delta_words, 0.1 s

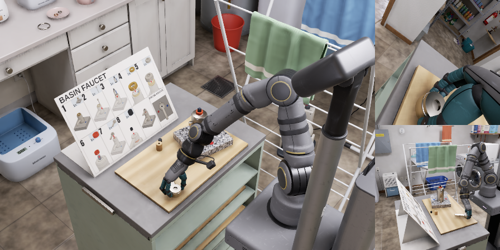R -41 1184 1021, 1 100 -1, -86 0 -51, 35, tips 13 13 105, 20 59 106, 6 60 105. Base. Camera 1212, 0 66 75, 100 0 0

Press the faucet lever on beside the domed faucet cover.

R right 1 up 2 close 18t503530491i499490497m499486496 B500500500
